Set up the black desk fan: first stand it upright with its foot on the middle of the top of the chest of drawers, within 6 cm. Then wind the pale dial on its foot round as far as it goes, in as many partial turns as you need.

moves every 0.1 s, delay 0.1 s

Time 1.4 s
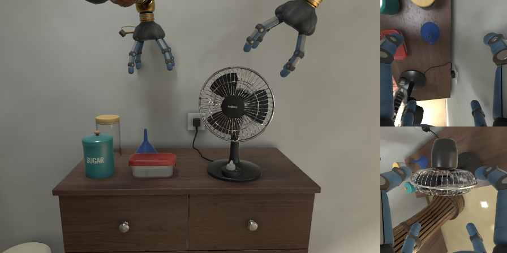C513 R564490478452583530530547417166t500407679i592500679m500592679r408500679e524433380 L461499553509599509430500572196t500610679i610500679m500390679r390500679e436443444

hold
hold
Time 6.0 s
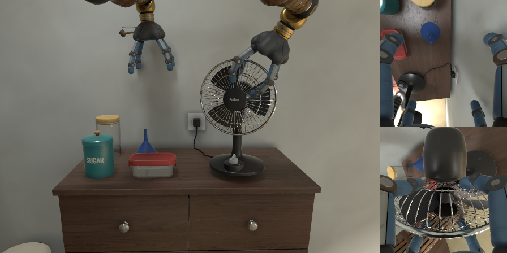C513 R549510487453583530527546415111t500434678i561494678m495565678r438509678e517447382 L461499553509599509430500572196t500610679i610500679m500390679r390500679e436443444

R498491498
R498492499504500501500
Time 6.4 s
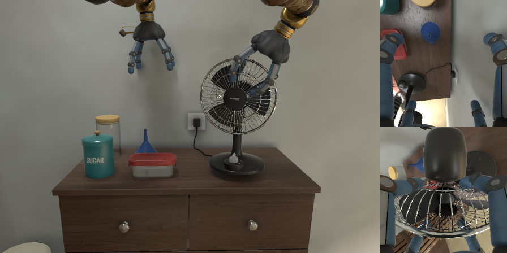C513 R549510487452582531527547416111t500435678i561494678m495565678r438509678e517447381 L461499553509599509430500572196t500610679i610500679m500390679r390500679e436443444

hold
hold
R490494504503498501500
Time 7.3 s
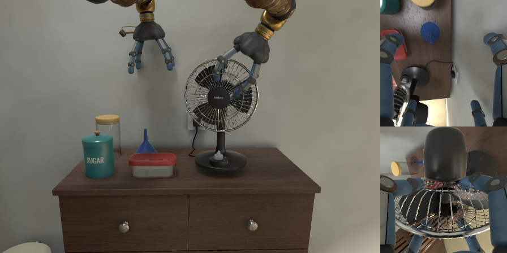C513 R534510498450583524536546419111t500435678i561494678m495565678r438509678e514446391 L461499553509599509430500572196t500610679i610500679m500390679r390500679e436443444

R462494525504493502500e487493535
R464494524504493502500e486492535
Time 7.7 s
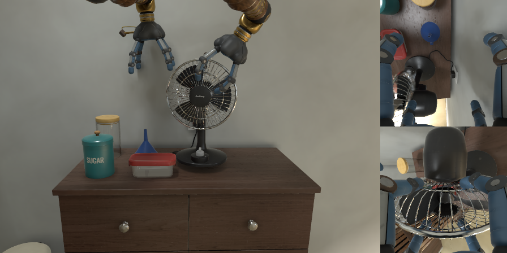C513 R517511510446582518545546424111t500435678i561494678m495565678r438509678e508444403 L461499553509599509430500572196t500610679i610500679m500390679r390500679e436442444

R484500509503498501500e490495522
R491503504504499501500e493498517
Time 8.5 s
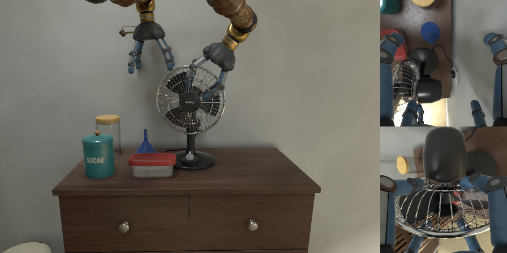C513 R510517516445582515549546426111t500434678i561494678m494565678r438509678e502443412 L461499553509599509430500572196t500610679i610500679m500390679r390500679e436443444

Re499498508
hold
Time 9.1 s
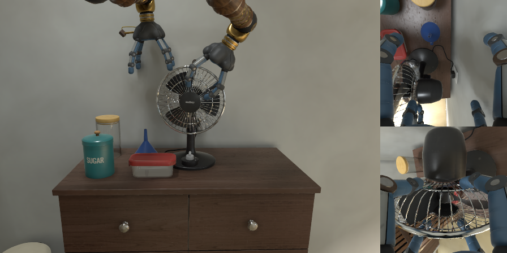C513 R510517516446583514549545425111t500434678i561493678m494565678r438509678e501442413 L461499553509599509430500572196t500610679i610500679m500390679r390500679e436443444

R497501498t500498500i501501500m500502500r499499500
Rt500498500i502501500m500502500r498499500
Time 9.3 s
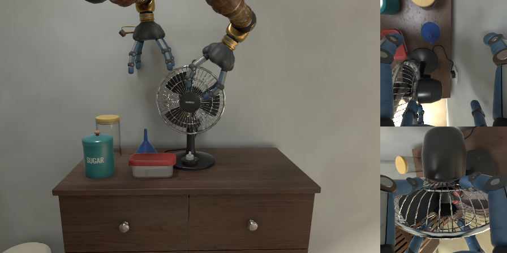C513 R510517516446583514549545425112t500433678i562493678m494565678r437510678e501443413 L461499553509599509430500572196t500610679i610500679m500390679r390500679e436443444

R497501498501500500500t500498500i502501500m501502500r498499500
Rt500495500i507503500m502506500r493497500
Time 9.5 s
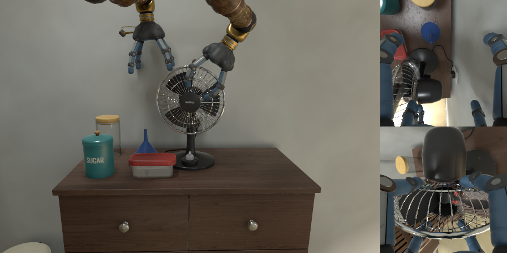C513 R510517516446583514549545425115t500432678i563493678m494567678r435510678e501443413 L461499553509599509430500572196t500610679i610500679m500390679r390500679e436443444

Rt500488501i516505501m504513501r486495501
Rt500484501i521506501m505518501r481492501
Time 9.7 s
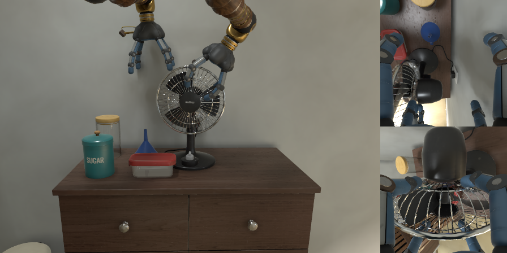C513 R509518516445583515549546426119t500430678i565493678m494569678r433509678e501443412 L461499553509599509430500572196t500610679i610500679m500390679r390500679e436443444

Rt500486500i517504500r484494500
Rt500493500r491496500
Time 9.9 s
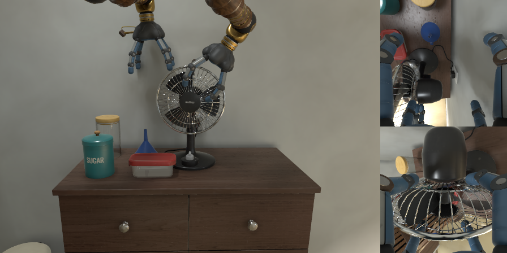C513 R509518516446583515549546426138t500420679i577497679m497579679r423505679e501443412 L461499553509599509430500572196t500610679i610500679m500390679r390500679e436443444

hold
Ri501501500m501501500r499499500
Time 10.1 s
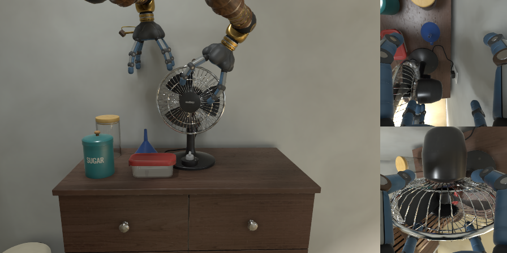C513 R509518516446583515549546426152t500414679i585499679m499586679r415501679e501443412 L461499553509599509430500572196t500610679i610500679m500390679r390500679e436443444

hold
R498497499
R504489498
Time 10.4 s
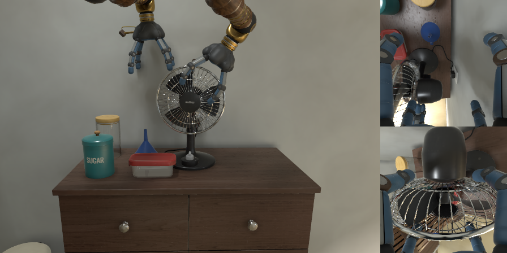C513 R509518516446583515549546426153t500413679i586500678m500586679r414501679e501443412 L461499553509599509430500572196t500610679i610500679m500390679r390500679e436443444

R511479497
R518468495
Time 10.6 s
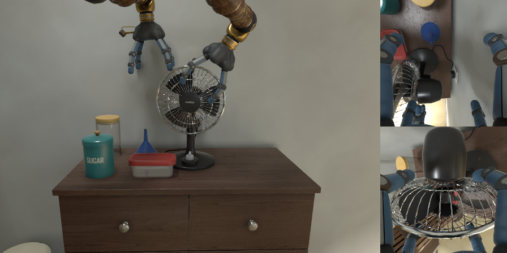C513 R511516516446583515549546426153t500413679i586500678m500586679r414501679e502442412 L461499553509599509430500572196t500610679i610500679m500390679r390500679e436443444

R521462494
R523459494
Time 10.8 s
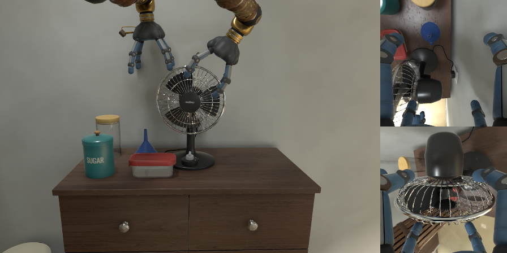C513 R515510515446583515549546426153t500413679i586500678m500586679r414500679e504439412 L461499553509599509430500572196t500610679i610500679m500390679r390500679e436443444

R521462495
R516470496
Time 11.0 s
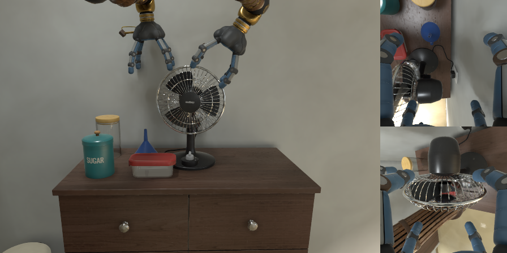C513 R521501514446583515549546426153t500413679i586500678m500586679r414500679e506434412 L461499553509599509430500572196t500610679i610500679m500390679r390500679e436443444

R509478497
R503488497
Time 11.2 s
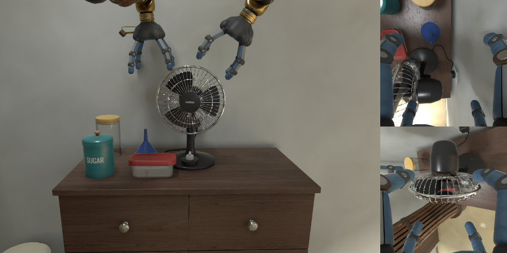C513 R525494513445582515549546426153t500413679i586500678m500586679r414500679e507429413 L461499553509599509430500572196t500610679i610500679m500390679r390500679e436443444

hold
hold
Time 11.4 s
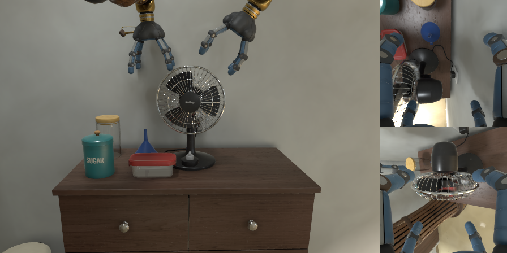C513 R527491513445582515549546426153t500413679i586500678m500586679r414500679e508427414 L461499553509599509430500572196t500610679i610500679m500390679r390500679e436443444

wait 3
R496499498
R496500497
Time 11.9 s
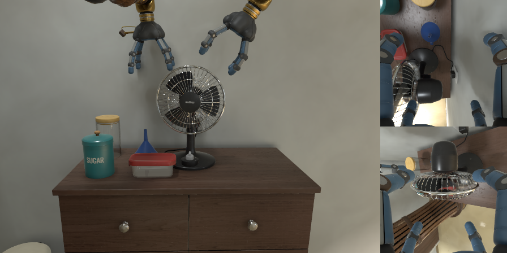C513 R527491513445583515549546426153t500413679i586500678m500586679r414500679e508427414 L461499553509599509430500572196t500610679i610500679m500390679r390500679e436443444

hold
hold
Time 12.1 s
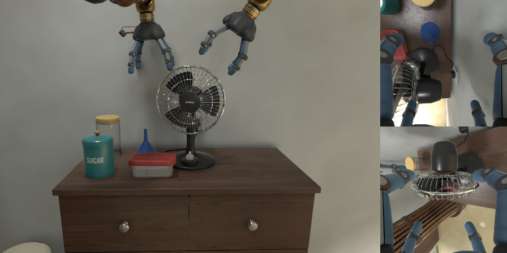C513 R527491513446583515549546426153t500413679i586500678m500586679r414500679e508428414 L461499553509599509430500572196t500610679i610500679m500390679r390500679e436443444

hold
Rt500505501i498500501m500498501r502500501
Rt500531507i488501506m500491505r512500506
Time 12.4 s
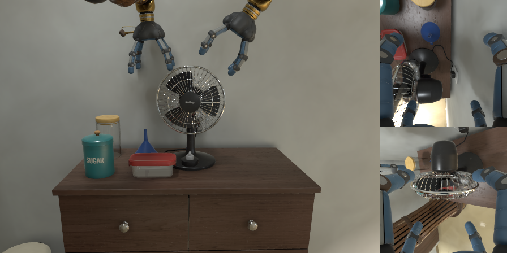C513 R527492513445583515549546426153t500414679i586500679m500586679r414500679e508428414 L461499553509599509430500572196t500610679i610500679m500390679r390500679e436443444

Rt500560506i468503511m500467510r535502509
Rt500583494i454505510m499451509r542503510
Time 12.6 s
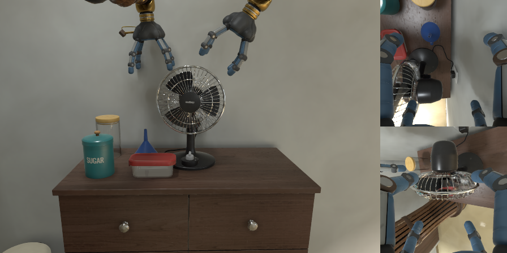C513 R527492513445583515549546426132t500430684i581500682m500582682r419501682e508428414 L461499553509599509430500572196t500610679i610500679m500390679r390500679e436443444

Rt500588472i457504505m499456506r543503505
Rt500557475i470502501m499475501
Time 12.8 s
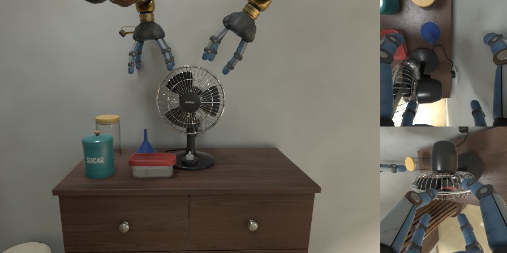C513 R527492513446583515549546426049t500485683i555504690m499554690r445503690e508428414 L461499553509599509430500572196t500610679i610500679m500390679r390500679e436443444

Rt500528483i484501499m500492500
Rt500507494i497500499m500493498r503500499
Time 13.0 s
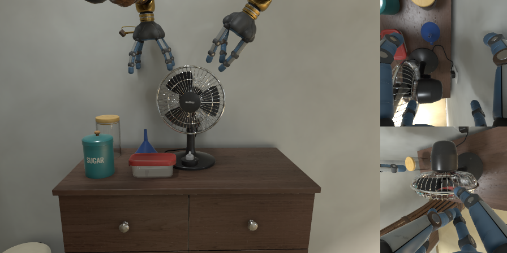C513 R527492513445583515549546426000t500524663i537505691m499538690r463504690e508428414 L461499553509599509430500572196t500610679i610500679m500390679r390500679e436443444

Rt500496503i495499492m500488491r511499491
Rt500487509i495497474m501490473r510498474
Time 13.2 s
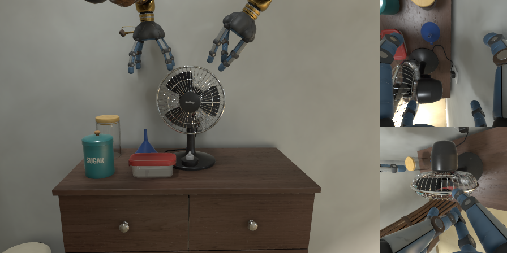C513 R527492513445583515549546426000t500527661i533505689m499536690r466504689e508428414 L461499553509599509430500572196t500610679i610500679m500390679r390500679e436443444

Rt500482513i498496453m501497453r505497453
Rt500477515i507496452m501505451r491497455
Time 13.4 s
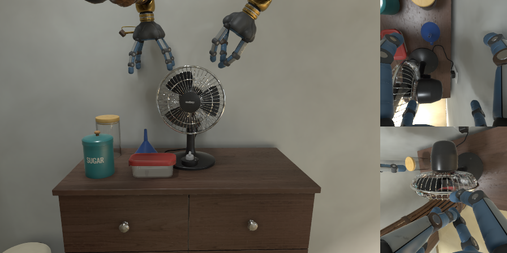C513 R527492513445583515549546426000t500524663i524503674m499531678r479502673e508428414 L461499553509599509430500572196t500610679i610500679m500390679r390500679e436443444

Rt500478514m501500462r486498469
Ri504499486m500505488r489499488
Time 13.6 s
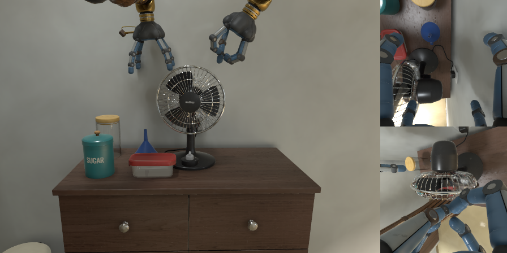C513 R527492513446583515549546426003t500507675i528500640m500530641r474500640e508428414 L461499553509599509430500572196t500610679i610500679m500390679r390500679e436443444

Rt500496502i504500496m500503496r495500495
Rm500501497r498500498
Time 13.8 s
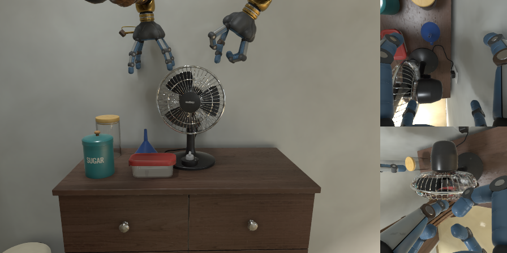C513 R527492513446583515549546426013t500501678i532500633m500533636r467500634e508428414 L461499553509599509430500572196t500610679i610500679m500390679r390500679e436443444

R495500495
R491503487501502500500e508514481
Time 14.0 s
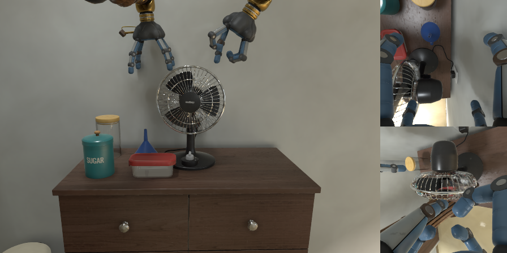C513 R527492513446583515549546426014t500500679i534500632m500534633r466500632e508428414 L461499553509599509430500572196t500610679i610500679m500390679r390500679e436443444

R487506480502504500500e514525466
R485508475502506501500
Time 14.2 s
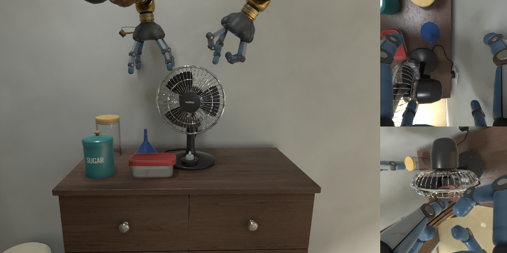C513 R525493510446583517548546425014t500500679i534500632m500534632r466500632e510432408 L461499553509599509430500572196t500610679i610500679m500390679r390500679e436443444

R483509471503506501500
R482511469503506501500
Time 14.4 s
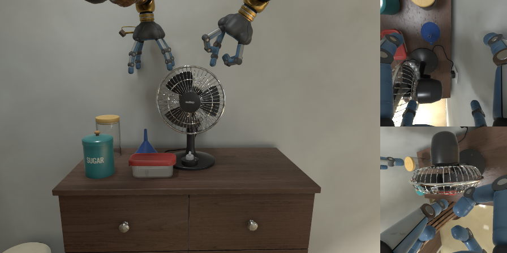C513 R522495504447582521544547424014t500500679i534500632m500534632r466500632e513440397 L461499553509599509430500572196t500610679i610500679m500390679r390500679e436443444

R478513466503508502500
R475515462503509502500
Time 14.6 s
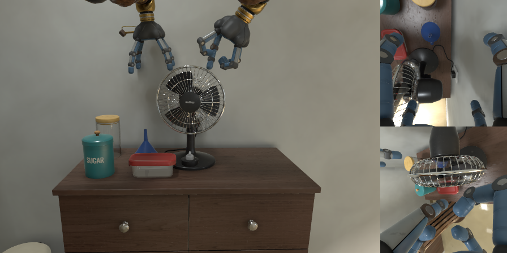C513 R518498497448582525540549423014t500500679i534500632m500534632r466500632e514449386 L461499553509599509430500572196t500610679i610500679m500390679r390500679e436443444

R474518459504509502500e482544447
R474521458504510502500e475544448
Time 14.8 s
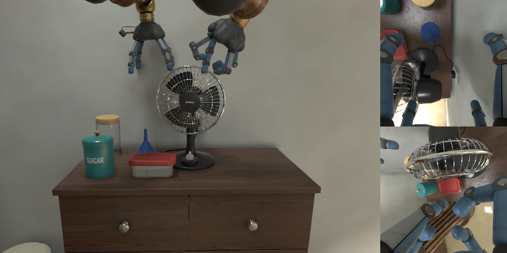C513 R512501489450581532533552421014t500500679i534500632m500534632r466500632e510460373 L461499553509599509430500572196t500610679i610500679m500390679r390500679e436443444

R476528462504511502500e464546453
R477535470505512502500e455546461
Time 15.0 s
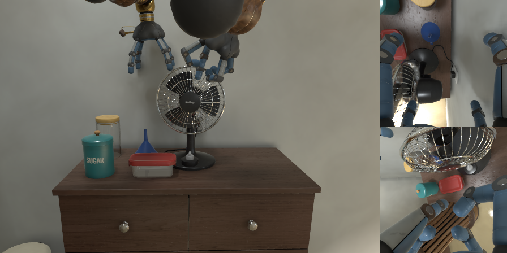C513 R507507480452579539526555421014t500500679i534500632m500534632r466500632e504471360 L461499553509599509430500572196t500610679i610500679m500390679r390500679e436443444

R481542482505513502500e451541472
R486547493504513501500e451535484
